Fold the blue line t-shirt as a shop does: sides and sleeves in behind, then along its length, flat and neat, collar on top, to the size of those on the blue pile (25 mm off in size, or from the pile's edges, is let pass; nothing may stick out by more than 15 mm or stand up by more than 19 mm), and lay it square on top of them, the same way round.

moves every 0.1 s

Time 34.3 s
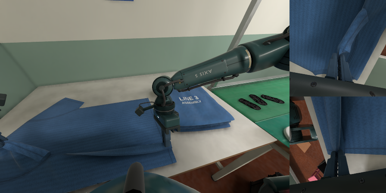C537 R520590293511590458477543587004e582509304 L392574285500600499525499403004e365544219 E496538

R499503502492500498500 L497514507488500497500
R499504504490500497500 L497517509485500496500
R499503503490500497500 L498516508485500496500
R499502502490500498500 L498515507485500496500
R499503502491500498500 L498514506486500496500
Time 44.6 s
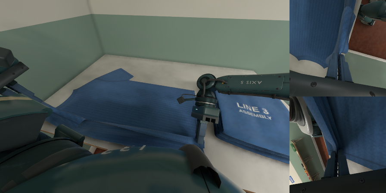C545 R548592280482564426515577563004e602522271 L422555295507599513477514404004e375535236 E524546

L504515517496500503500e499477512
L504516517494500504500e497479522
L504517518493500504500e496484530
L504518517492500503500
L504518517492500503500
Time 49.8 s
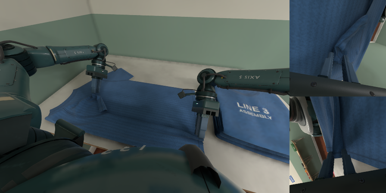C545 R550590286482564426515577563018e600521272 L434589343485574435483433428021e400533317 E524546

R504499517 L504498515
R504498517501499499506 L503497515500500500503
R505495518505500499500 L503494516504500499500
R505492519509500498510 L504490517508500498506e504491502
R506487520511500497500 L505486517509501498500e503488500
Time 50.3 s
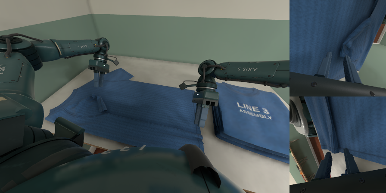C545 R552587296483571432516570569028e598521274 L436586352486579440482439423028e406530321 E524546

R506483522511500497505 L505482518509501498505
R507479524511500497500 L504478519509500498500
R506478522511500497500 L504477518508500498500
R504485514507500498500 L503485511505500498500
L501495504
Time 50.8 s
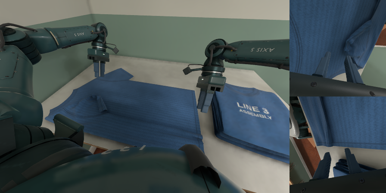C545 R555578306487582444519557580033e596513272 L438577360488587451480450416033e408525321 E524546

L500500501
hold
R498500499501500500496 L500500498501499501506
R488501499504500499500 L498500491504494502500
R477501498507500498497 L497500484507490502509
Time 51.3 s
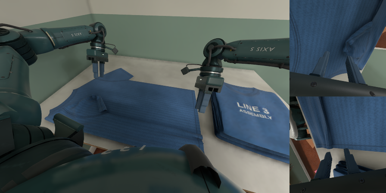C545 R552578306488584448520554582026e596512272 L437577357489588454486453413044e405525319 E524546

R471501498509500498500e492487500 L497500480509487502500
R471501498509500498497e491487500 L497501480509487503507
R471501498509500498500e489488501 L497501480509487503500
R471501498509500498496 L497500480509487503506
R471501497509500498500 L497500479509487503500
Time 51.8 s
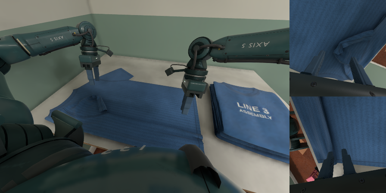C545 R536579304492592463521538590019e591506272 L436577346494595468510469405059e392528308 E524546

R470501497509500499497 L497501479509487503507
R470501498509500499500 L496501479509487503500
R470501498509500498500 L496501479508486502504
R467501497509500498500 L496501477508486501500
R465503496509500498500e473486503 L496503475507485501505
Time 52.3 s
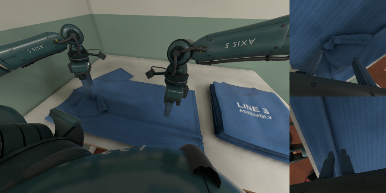C545 R521579303495597477522524595016e582501274 L434577335496598482532484407070e382535295 E524546

R462504496508500498500 L496505473506485500500
R461506496508500498496 L496507472506485500504
R463508496509500499500 L497509473507485500500
R467509496509500499500 L497510476507485500505
R475509498508500498500 L497511483506485500500e494519476
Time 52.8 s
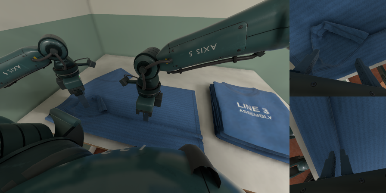C545 R500584301499600494523506597012e564496276 L433582320500600495560497420084e376545280 E524546

R484509499508500498500 L498512490506486500500
R493512500 L499514495504492500500
R499514500502500500503 L500516498
R501516500 L500518500
R502516500500500501496 L500518500
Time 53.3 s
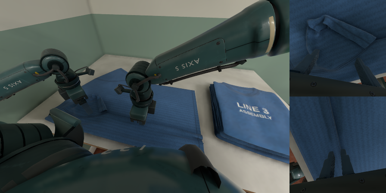C545 R497590300500600500523500597015e557496277 L432589318500600500567500426084e374550273 E524546

R502514499 L500516500
R504511499 L500512501
R507507498 L502507503
R511504497 L504504505
R516502496 L507502508
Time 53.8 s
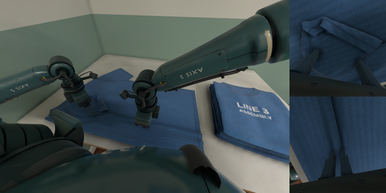C545 R502595299499600500523500597011e559498278 L434595320500600500567500426084e374549274 E524546

R520501496e512493494 L508501509500499500500
R521501496e513493493 L508500509
R521500495e515495494 L508500508
R522500494 L508500508
R524501494 L508500508
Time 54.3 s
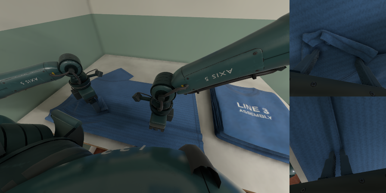C545 R513596297499600500523500597011e568494274 L438595324500600500568500427084e376545281 E524546

R526501494 L508500508
R527500494500500499500 L508500507
R528500493 L508500507
R528500493 L508500508
R529500493 L508500508
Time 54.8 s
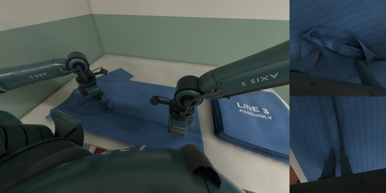C545 R528596293500600500523500597011e579492269 L442595328500600500568500427084e378541288 E524546

R529500493 L508500508
R528501493e520496486 L508500508
R528501493e519496485 L508500507
R527500493 L508500508
R526500494 L509500508
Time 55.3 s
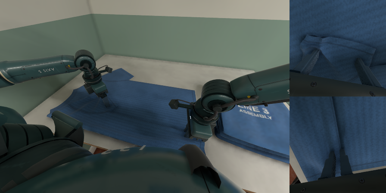C545 R543596289500600500523500597011e591491261 L446595333500600500568500427084e381537294 E524546

R524500494 L509500508
R523500495e521505486 L508499509
R521500495e525511487 L508499509
R519501496e525514487 L508500509
R515500497e520512489 L507501509
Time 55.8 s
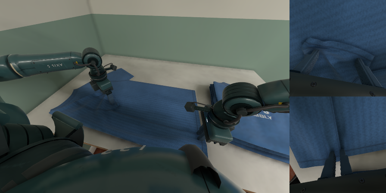C545 R554596287500600500523500597011e603495254 L451595337500600500568500427084e385534301 E524546

R513500497e516510490 L506500509
R510500498e512508493 L506500510e507492508
R507500499e510508495 L507499510501501499500e507492508
R504497502e507507496 L506496511500503500500
R502492506e505505497 L506492512500504500500
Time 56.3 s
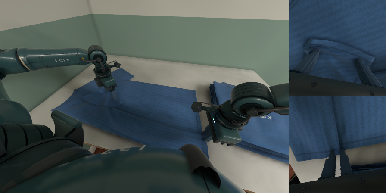C545 R558594287500600500523500597011e610499250 L454594343500600499566500425084e389530305 E524546

R501486511 L506486513500504500500
R502481514 L505481513500505500500
R502478517 L505479513500505500500
R501479517 L505479512500504499500
R500487510 L503487507500503500500
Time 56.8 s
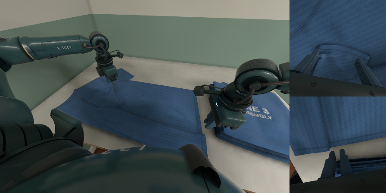C545 R559584295500600500523500597011e610498248 L456584350500600500560499420084e393526309 E524546

hold
R500500500 L500499500
R500500500
L498500499500499500500
L490501493500494500500
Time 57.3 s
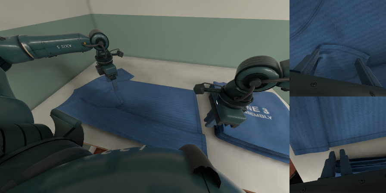C545 R559584295500600500523500597011e610498248 L456584350500600500560500420084e393526309 E524546

L482501486500490500503
L478500482500488500500
L477500481500488500500
L477500482500487500500
L477500482500487500500
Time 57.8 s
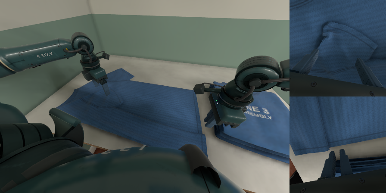C545 R559584295500600500523500597011e610498248 L444584340500600500577500436087e384534298 E524546

L477501481500488500500
L477501481500488500500
L478500482499488500503
L478500482499488501500e491522475
L478501482500487501500e493522475
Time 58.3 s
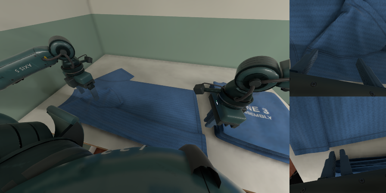C545 R559584295500600500523500597011e610498248 L432584330500600500589500455090e377544284 E524546

L479501483500488500500e494518474
L486500488499493500500
hold
hold
hold
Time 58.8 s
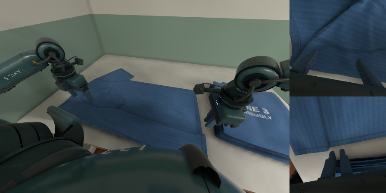C545 R559584295500600500523500597011e610498249 L428584326500600500593500463090e375549276 E524546

L500510500
L500519500
L500520500
L500517500
L500513499
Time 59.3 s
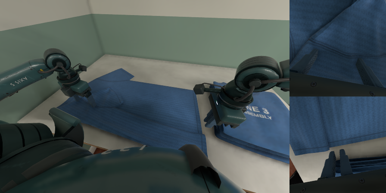C545 R559584295500600500523500597011e610498249 L428593326500600500593500463090e375550274 E524546

L500511498
L500508498
L498505497
L497502495500499500500
L497501495500498500500
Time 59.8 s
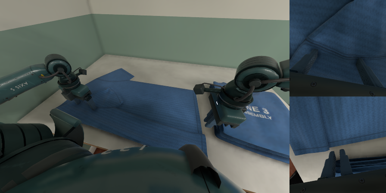C545 R559584295500600500523500597011e610498249 L427596324500600500593500464090e374551272 E524546

L497500494
L497500494500498500500
L497500494
L497500493500498500500e498498491
L497500493500498501500e497497491
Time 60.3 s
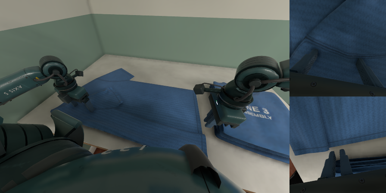C545 R559584295500600500523500597011e610498249 L425596321500600500595500468090e374551268 E524546

L496500492500498501500e499502491
L496500492500498500500
L496501493
L498501495500499500500
L499500498
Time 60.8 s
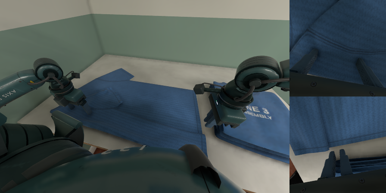C545 R559584295500600500523500597011e610498249 L424596317500600500595500470090e374553263 E524546

hold
hold
L500501500
L500502499
L499502498
L499501497500499500500
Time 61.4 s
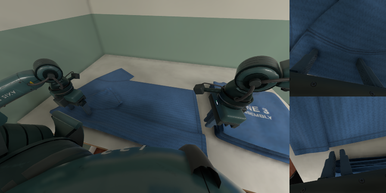C545 R559584295500600500523500597011e610498249 L423596317500600500595500470090e373553262 E524546

L499501497
L498501496499498500500
L497500495e499494495
L497501495500499500500e499494493
L497501494500499500500
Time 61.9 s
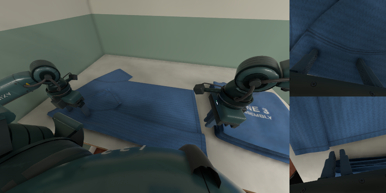C545 R559584295500600500523500597011e610498249 L422596315500600500596500473090e373552259 E524546

L497500493500498500500
L496501492
L496501492e500496490
L497501495500499501500
hold
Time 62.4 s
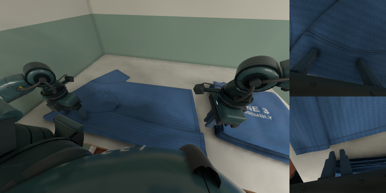C545 R559584295500600500523500597011e610498249 L421596311500600500597500475090e373551255 E524546

L500500500500500500500
hold
L500501501
L502501504
L504501506500501500500
L504501508500502500500
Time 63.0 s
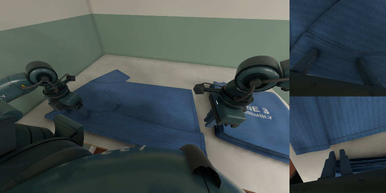C545 R559584295500600500523500597011e610498249 L422596313500600500597500474090e373551256 E524546

L504500508500502500500
L504500507500502500500
L503501506500502500500
L502501505500502500500
L501499504
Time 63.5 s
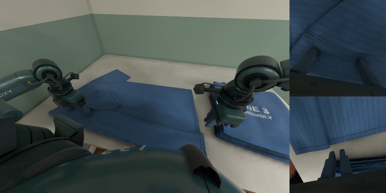C545 R559584295500600500523500597011e610498249 L423596316500600500596500471090e373549261 E524546

L500494504500501500500
L500488503500502500500
L500484503
L499484503500502500486
L498490505500507500500
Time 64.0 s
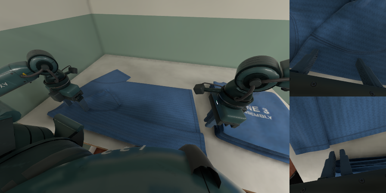C545 R559584295500600500523500597011e610498248 L423589318500600500594500467084e373548264 E524546

L496496506500513500473
L493499509500516500500
L490500512500516500477
L487500515500516500500
L485499517500516500480
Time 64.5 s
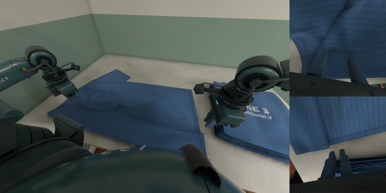C545 R559584295500600500523500597011e610498248 L418589324500600500581499441043e373547266 E524546

L483499519500516500500
L483500519500515500500
L489500512500510500500
hold
hold
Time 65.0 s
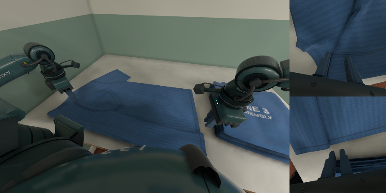C545 R559584295500600500523500597011e610498248 L412588330500600499569499427033e373546268 E524546

L500500500
L499501500e500504499
L495505497
L491508494499500499500
L490509493
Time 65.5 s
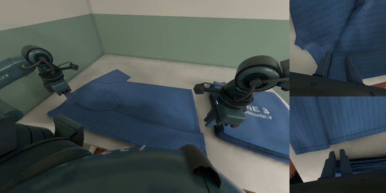C545 R559584295500600500523500597011e610498248 L410591329501600499569498427033e373547266 E524546

L491509495499500499500
L494508496498500499500
L496507497498500499500
L498506499
L499505500
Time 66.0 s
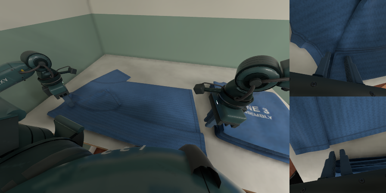C545 R559584295500600500523500597011e610498248 L407594327503600496569496427033e373547263 E524546

L500504500
L500504500
hold
hold
L500500500500500500497
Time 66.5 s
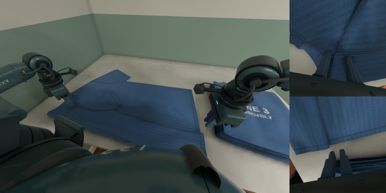C545 R559584295500600500523500597011e610498248 L407596327503600497569496428031e373547262 E524546

hold
L500500500500500500496
hold
L501500499500500500496
hold
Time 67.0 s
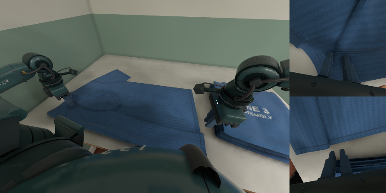C545 R559584295500600500523500597011e610498248 L408596327503600497569496427022e373547262 E524546

L501500499500500500497
L501500499
L501500498500500500496
L502500498
L502500498500500500496
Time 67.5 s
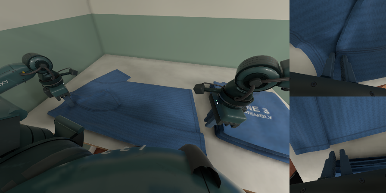C545 R559584295500600500523500597011e610498248 L408596326503600497569496428011e373547262 E524546

L502500498
L502500498
hold
hold
hold
L500501500500500500494
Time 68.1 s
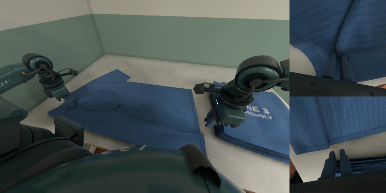C545 R559584295500600500523500597011e610498248 L409596326503600497569496428011e373547262 E524546

L500501500500500500494
L500500500
hold
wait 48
L500497499501500500500
L499493499501499501500e500503498
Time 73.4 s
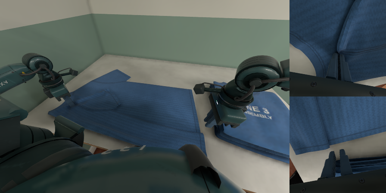C545 R559584295500600500523500597011e610498248 L409595326503600497569496428002e373547261 E524546

L499491498501499501500e501505499
L500491498502499501500
L499493497502499501500
L499495496501499501500
L499496495500499501500
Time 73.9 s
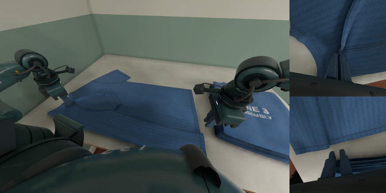C545 R559584295500600500523500597011e610498249 L408591324501600500570499429002e373549259 E524546

L499497494500499501500e499496494
L498497493500498500500e499494492
L497498492500498500500e499494490
L497498491500498500500e500497490
L497498490e500498488
